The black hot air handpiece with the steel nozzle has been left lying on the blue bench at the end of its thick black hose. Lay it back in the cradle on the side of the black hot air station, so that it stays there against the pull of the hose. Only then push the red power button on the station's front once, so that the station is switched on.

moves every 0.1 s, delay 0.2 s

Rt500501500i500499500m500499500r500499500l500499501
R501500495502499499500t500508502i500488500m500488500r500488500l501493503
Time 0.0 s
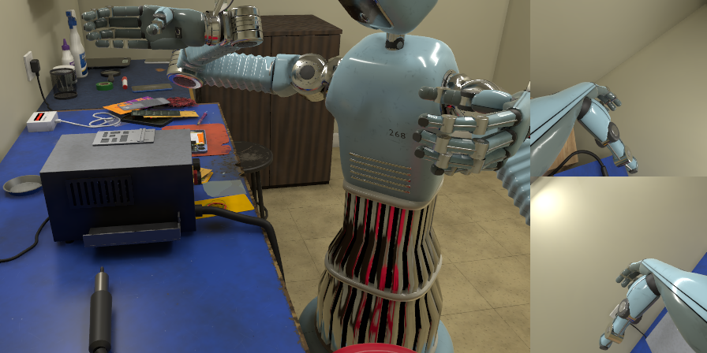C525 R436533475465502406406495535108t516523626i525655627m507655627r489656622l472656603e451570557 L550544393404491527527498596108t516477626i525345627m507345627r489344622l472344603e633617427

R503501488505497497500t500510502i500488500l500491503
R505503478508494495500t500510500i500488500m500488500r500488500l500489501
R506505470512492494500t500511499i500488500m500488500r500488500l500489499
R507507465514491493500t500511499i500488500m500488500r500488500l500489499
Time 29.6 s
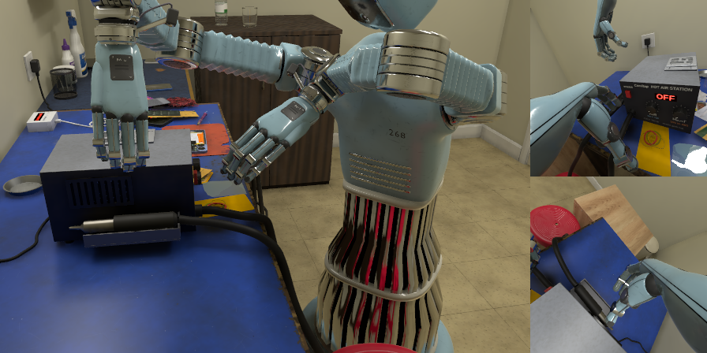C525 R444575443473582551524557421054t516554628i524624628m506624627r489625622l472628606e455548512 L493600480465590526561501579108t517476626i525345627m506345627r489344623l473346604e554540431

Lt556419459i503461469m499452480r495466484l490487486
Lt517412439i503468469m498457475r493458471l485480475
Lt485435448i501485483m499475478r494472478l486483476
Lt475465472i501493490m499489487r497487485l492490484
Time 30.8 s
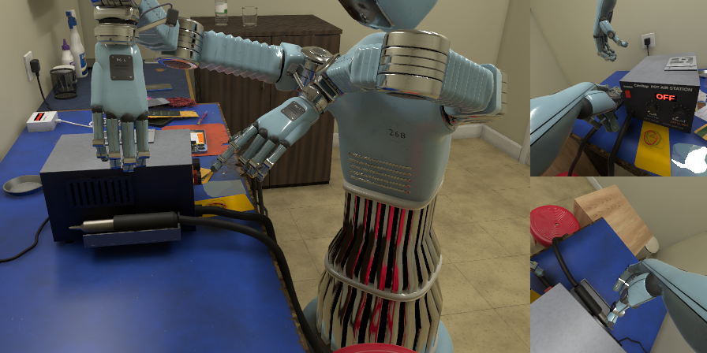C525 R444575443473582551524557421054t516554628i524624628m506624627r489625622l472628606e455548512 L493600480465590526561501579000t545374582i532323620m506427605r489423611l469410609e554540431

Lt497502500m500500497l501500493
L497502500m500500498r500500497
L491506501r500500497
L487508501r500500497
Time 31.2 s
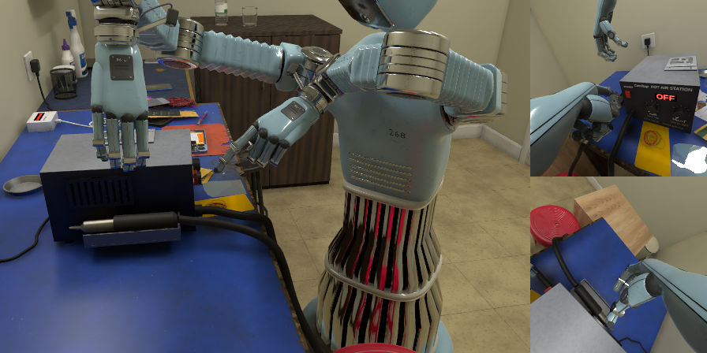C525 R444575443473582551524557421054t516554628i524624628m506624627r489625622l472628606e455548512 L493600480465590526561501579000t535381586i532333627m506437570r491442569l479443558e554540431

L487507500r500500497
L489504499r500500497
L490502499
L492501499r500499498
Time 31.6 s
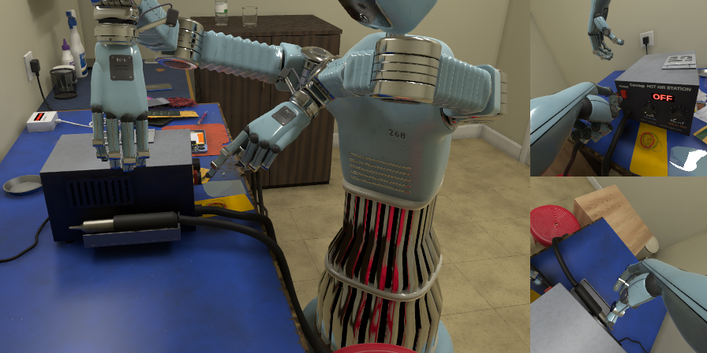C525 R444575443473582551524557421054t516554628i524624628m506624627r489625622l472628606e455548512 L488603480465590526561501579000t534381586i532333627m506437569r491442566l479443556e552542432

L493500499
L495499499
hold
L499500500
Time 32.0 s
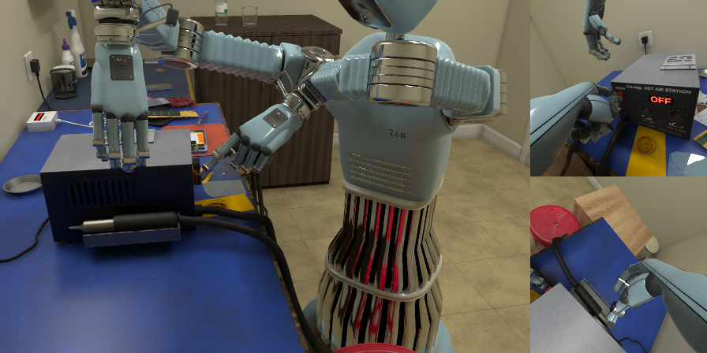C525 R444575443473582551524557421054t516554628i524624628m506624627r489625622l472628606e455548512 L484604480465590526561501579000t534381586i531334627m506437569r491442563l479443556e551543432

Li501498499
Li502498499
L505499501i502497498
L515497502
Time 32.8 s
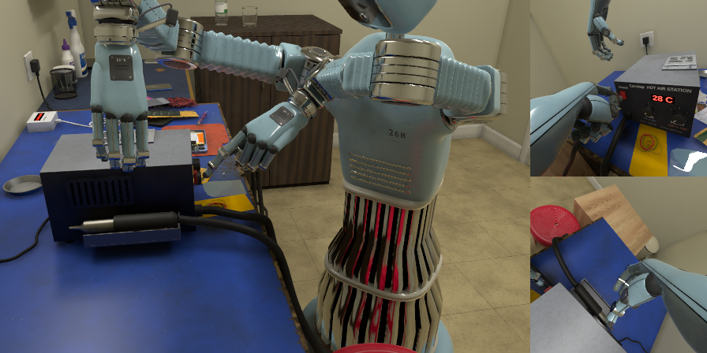C525 R444575443473582551524557421054t516554628i524624628m506624627r489625622l472628606e455548512 L489601480465590526561501579000t534381586i533332626m506437569r491441563l479443556e553542431

L509472479e533486483
L507478483e527489488
L505486490
L502494496
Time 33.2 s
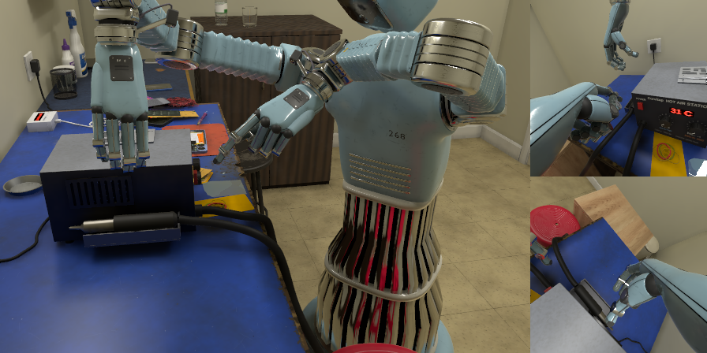C525 R444575442473582551524557421054t516554628i524624628m506624627r489625622l472628606e455548512 L494590471465590526561501579000t534381586i532333627m506437569r491441563l479443556e567535424

hold
hold
hold
Lt500501503m500500501
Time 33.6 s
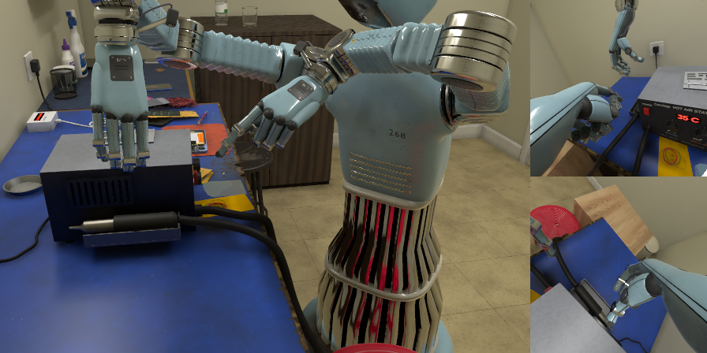C525 R444575443473582551524557421054t516554628i524624628m506624627r489625622l472628606e455548512 L495586468465590526561501579000t534381586i532333627m506437569r491441563l479443556e571533422

Lt499513518i498503500m500498513r500501505l501500502
Lt494545539i495507501m500477545r499494530l503505516
Lt486580538i494508500m500441557r497457559l500483551
Lt484579522m501420542r495419555l495436559
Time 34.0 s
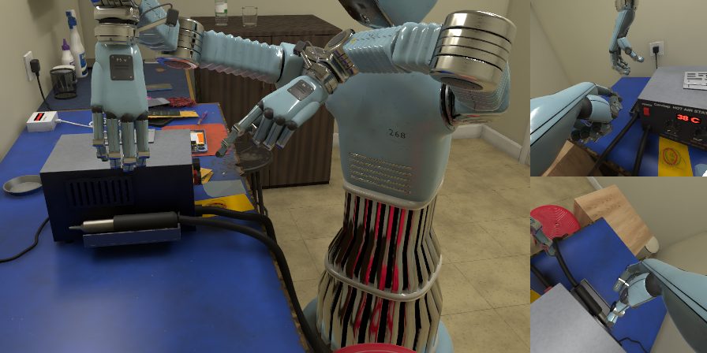C525 R444575443473582551524557421054t516554628i524624628m506624627r489625622l472628606e455548512 L495586468465590526561501579000t534384591i531334627m506438572r491442564l479443557e571533423

Lt488549505i498504499m501438515r498412527l490400527
Lt494525497m500469500r501450502l496425498
Lm500482497r502481496l496463483
Lt499506498r501490497l501490492
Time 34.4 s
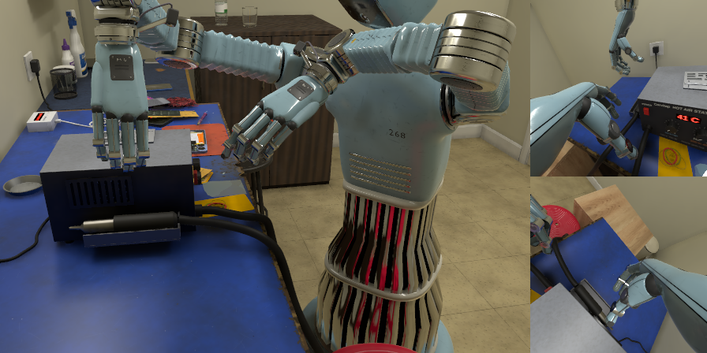C525 R444575443473582551524557421054t516554628i524624628m506624627r489625622l472628606e455548512 L495586468465590526561501579098t518468629i525343628m506362630r487369629l477383621e571533423

Ll499493495
Ll499494495
hold
Lt500499500r500500499
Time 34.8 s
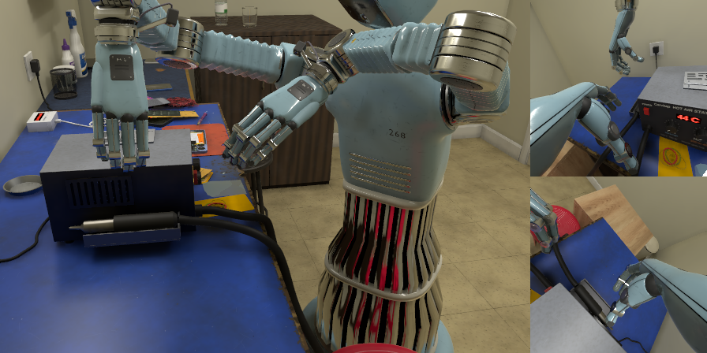C525 R444575443473582551524557421054t516554628i524624628m506624627r489625622l472628606e455548512 L495586468465590526561501579108t516478627i525344627m506345628r489345623l473348606e571533423

Lt500499500
hold
hold
Lt500501500
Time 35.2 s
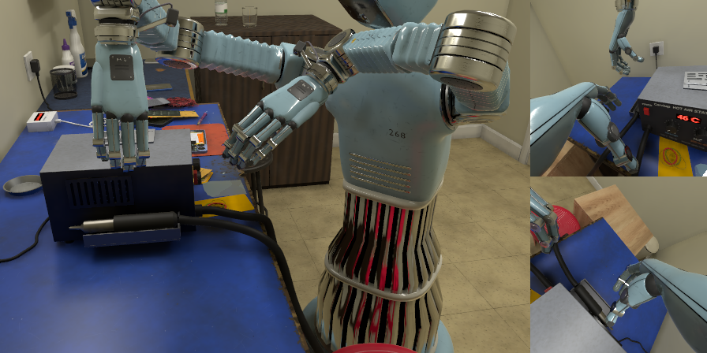C525 R444575443473582551524557421054t516554628i524624628m506624627r489625622l472628606e455548512 L495586468465590526561501579108t516477627i525344627m506345628r489344622l472345603e571533423

hold
hold
hold
hold
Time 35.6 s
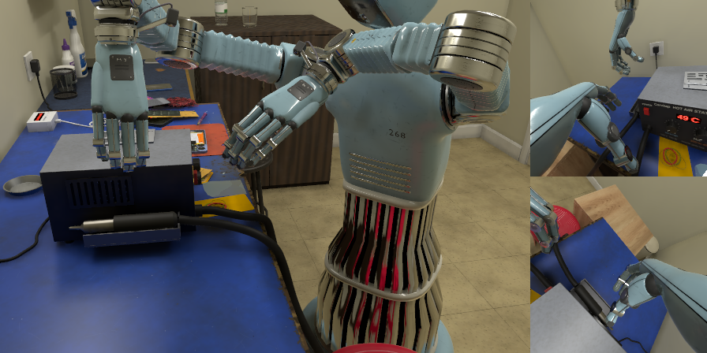C525 R444575443473582551524557421054t516554628i524624628m506624627r489625622l472628606e455548512 L495586468465590526561501579108t516477627i525344627m506345628r489344622l472345603e571533423

hold
hold
hold
hold
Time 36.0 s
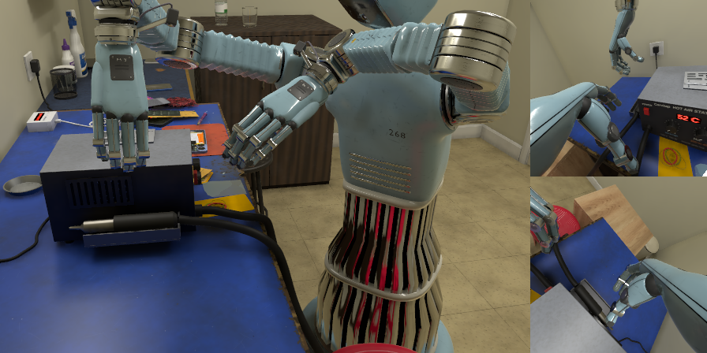C525 R444575443473582551524557421054t516554628i524624628m506624627r489625622l472628606e455548512 L495586468465590526561501579108t516477627i525344627m506345628r489344622l472345603e571533423

hold
hold
hold
hold
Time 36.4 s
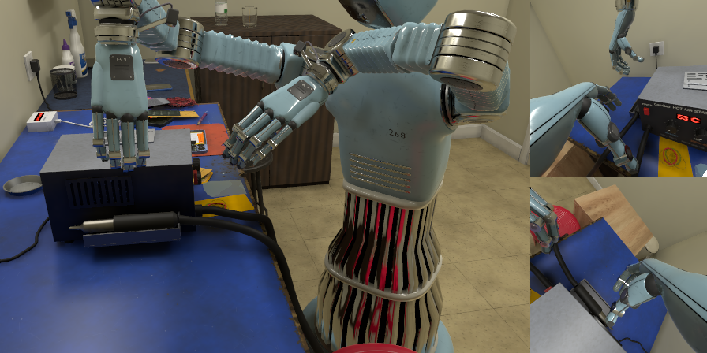C525 R444575443473582551524557421054t516554628i524624628m506624627r489625622l472628606e455548512 L495586468465590526561501579108t516477627i525344627m506345628r489344622l472345603e571533423

done
